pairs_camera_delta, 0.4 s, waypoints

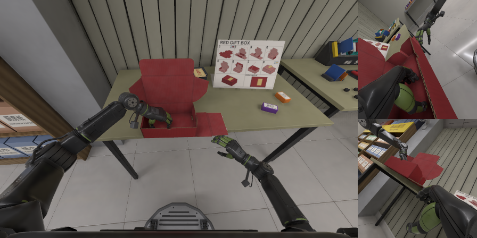R 205 151 693, -58 -1 82, -44 -84 -32, 70, tips 15 4 125, 21 90 126, 4 90 125, -12 90 122, -28 91 108. L -96 39 677, -1 57 82, -99 11 -9, 62, tips 15 -10 125, 20 -86 125, 4 -87 125, -12 -89 122, -28 -91 108. Base. Head 0 49. Camera 1332, 0 -66 -75

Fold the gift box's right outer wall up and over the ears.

R: position x=-1 y=-5 z=+5 rotation rx=-0.1 ry=+0.0 rz=+0.0 grip=-1 thumb thumb_x=+0 thumb_y=+0 thumb_z=+0 middle middle_x=+0 middle_y=-1 middle_z=+0 ring ring_x=+0 ring_y=+0 ring_z=+0 little little_x=+0 little_y=+1 little_z=+0 | L: position x=-1 y=+9 z=+7 rotation rx=-0.5 ry=+0.1 rz=+0.2 grip=+6 thumb thumb_x=+0 thumb_y=+4 thumb_z=+0 index index_x=+1 index_y=-3 index_z=+0 middle middle_x=+0 middle_y=-1 middle_z=+0 ring ring_x=+0 ring_y=+0 ring_z=+0 little little_x=+0 little_y=+0 little_z=+0 | base forward=+0 left=+0 turn_left=+0.0 | head pan=+0.1 tilt=+0.0
